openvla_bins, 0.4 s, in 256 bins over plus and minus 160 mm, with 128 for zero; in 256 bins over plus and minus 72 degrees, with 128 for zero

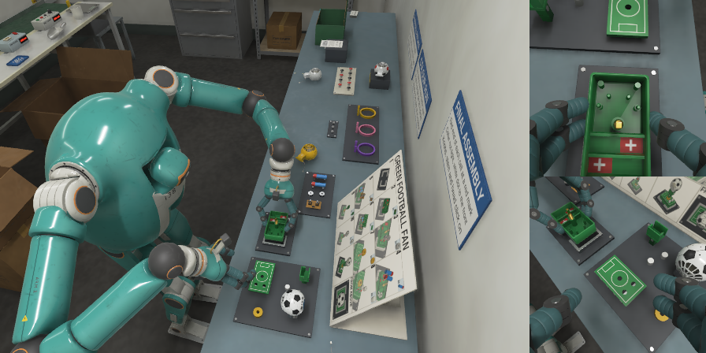R -65 222 883, 55 23 80, 60 55 -57, 68, tips 0 -43 146, 12 42 146, -12 42 146. L 36 147 1085, -6 96 28, -97 -12 20, 53, tips 0 35 145, 12 -34 146, -12 -34 146. Base. Camera 936, -6 -70 -72

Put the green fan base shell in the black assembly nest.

128 128 128 128 128 128 138 128 128 128 128 128 128 128 128 128 129 129 129 128 128 128 77 128 128 128 128 128 128 128 128 128 128 128 128
